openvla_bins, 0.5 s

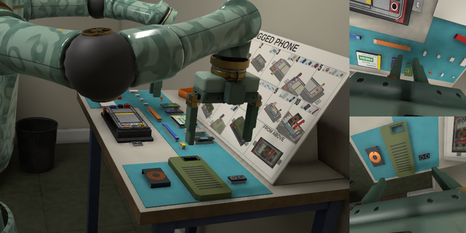R 85 37 809, -9 94 33, 94 -3 35, 110. L -57 -73 1232, -10 94 33, -35 -34 87, 25. Base. Camera 403, 10 -94 -33

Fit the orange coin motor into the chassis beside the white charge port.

128 128 128 128 128 128 255 139 118 203 128 129 127 57 128 128 128
